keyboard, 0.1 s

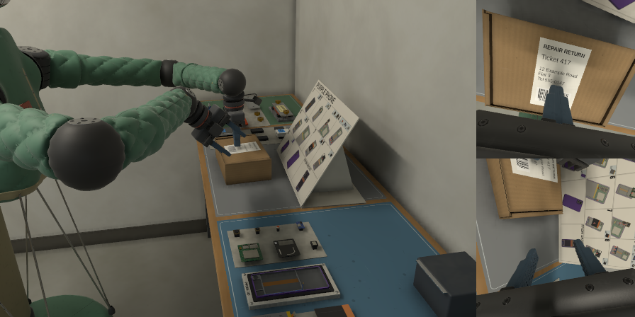R -30 483 1181, 66 70 27, 65 -71 27, 60. L -25 554 1359, 4 100 1, 19 0 -98, 0. Base. Camera 650, -2 41 91, 100 4 0

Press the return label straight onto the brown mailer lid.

R> a1 L> a3 f5 s1
